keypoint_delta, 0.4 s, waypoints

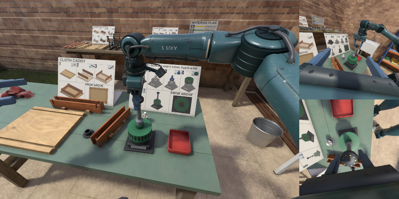R -45 295 392, 0 100 0, -5 0 -100, 56. L -399 198 320, 89 7 46, 46 -2 -89, 110. Base. Camera 1340, 0 59 81, 100 0 0

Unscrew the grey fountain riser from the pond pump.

R500500500499500476502500523 L500501500 B499500500
